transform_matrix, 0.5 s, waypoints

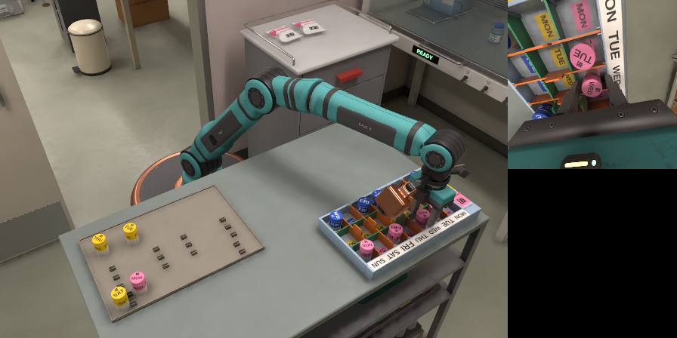R 961 155 936, 0 0 -100, 99 -11 0, 46. Base. Camera 1380 -734 1869, -60 46 -65, 62 79 -2
matrix: 0.109 0.994 -0.004 0.961 0.994 -0.109 0.001 0.155 0.000 -0.004 -1.000 0.936; gripper: 0.046
base: 0.000 0.000 0.000

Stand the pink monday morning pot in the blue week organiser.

matrix: 0.109 0.994 -0.004 0.942 0.994 -0.109 0.000 0.114 0.000 -0.004 -1.000 0.973
